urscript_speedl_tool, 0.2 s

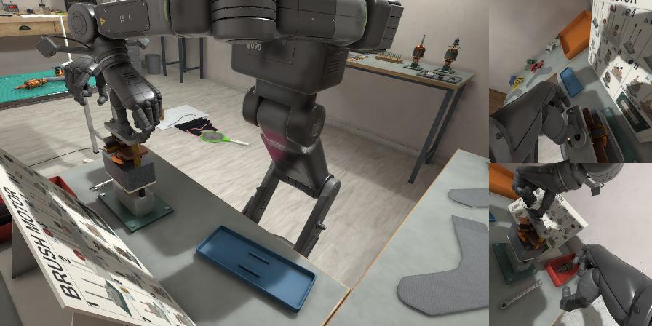R -356 282 694, -5 95 -30, -15 -31 -94, 33, tips 15 13 109, 15 80 110, 7 43 74, -10 40 66, -22 39 59. L -200 282 536, 1 100 1, -79 0 62, 7, tips 17 -31 107, 18 -63 108, 6 -43 74, -10 -40 66, -21 -39 60. Base. Camera 1303, 3 52 85, 100 -6 0

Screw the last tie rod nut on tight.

speedl(in_tool([0.000, 0.000, 0.000, 0.00, 0.00, 0.00]), a=5) # right
rq_move(166) # right
set_thumb([0.000, 0.000, 0.000]) # right
set_index([0.000, 0.000, 0.000]) # right
set_middle([0.000, 0.000, 0.000]) # right
set_ring([0.000, 0.000, 0.000]) # right
set_little([0.000, 0.000, 0.000]) # right
speedl(in_tool([0.000, 0.000, 0.000, 0.00, 0.00, 0.00]), a=5) # left
rq_move(253) # left
set_thumb([0.000, -0.025, 0.000]) # left
set_index([0.005, 0.029, 0.001]) # left
set_middle([0.000, 0.000, 0.000]) # left
set_ring([0.000, 0.000, 0.000]) # left
set_little([0.000, 0.000, 0.000]) # left
set_base([0.000, 0.000, 0.00])
